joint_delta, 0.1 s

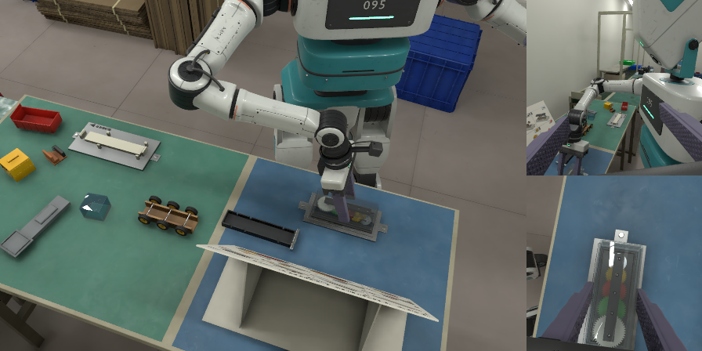R joints 81 35 -99 110 -105 64 10, 428 -56 52, 11 25 -96, 92 -39 0, 59. L joints 26 56 24 110 -29 94 -22, 288 245 482, -10 -99 -10, -98 8 20, 128. Torso joints 378. Camera 1033 -309 982, -61 5 -79, 7 100 1

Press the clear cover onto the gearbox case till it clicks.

R497500499498497497499490 L499499500500500500500500
